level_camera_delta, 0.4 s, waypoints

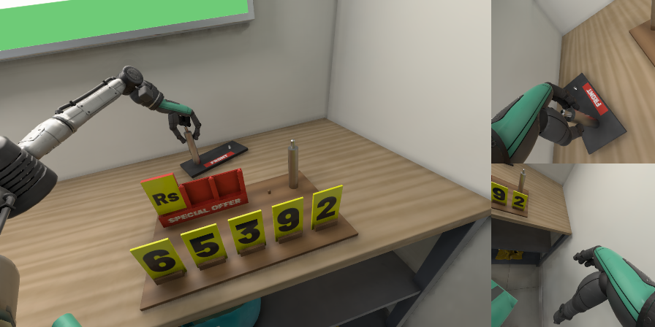R 313 82 -132, 0 100 0, 33 0 94, 96, tips 15 -12 123, 21 106 124, 4 106 125, -13 107 122, -28 104 102. L -226 238 578, -2 100 -1, -83 -2 -56, 24, tips 16 -27 124, 24 -67 126, 6 -65 125, -10 -43 56, -22 -42 51. Base. Head 30 18. Camera 356, -8 54 84, 99 15 0

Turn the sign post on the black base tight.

R500500500500501500500 L500500499500406499507t499503500i500498500m500496500r500503508l501503506 E496500
